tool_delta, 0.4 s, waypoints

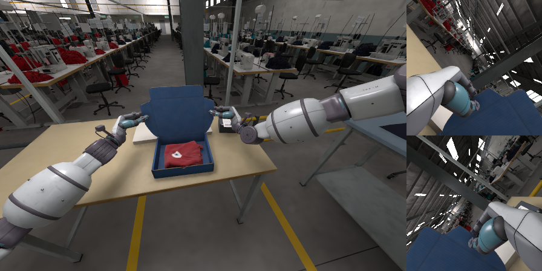R 53 362 655, -94 1 35, 35 -1 94, 0, tips 21 44 153, 29 64 155, 5 63 155. L -300 364 597, 77 1 64, 64 0 -77, 0, tips 22 -49 152, 29 -69 155, 6 -68 154. Base. Camera 575, 0 63 77, 100 0 0

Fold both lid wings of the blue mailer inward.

R499500505493500500500t500510497i500491497m500497499 L498511500514501499500t500494498i501506498m500504498 B500500500
